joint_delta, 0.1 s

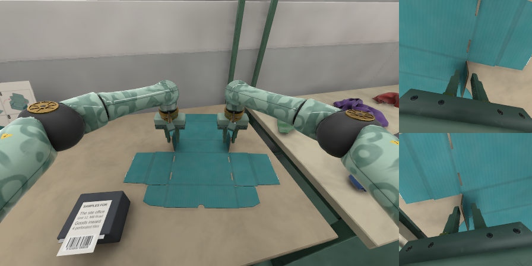R joints 98 13 -94 53 122 -102 72, 643 -123 855, -1 0 -100, 2 100 0, 26. L joints 102 11 -102 53 126 -96 69, 643 112 856, 0 0 -100, 1 100 0, 26. Torso joints 240. Base. Head 0 41. Camera 194 1 1282, 76 0 -66, 0 -100 0

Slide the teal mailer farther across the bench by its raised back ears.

R500501500502498502501500 L501500499502498501502499 B500500500 E499500
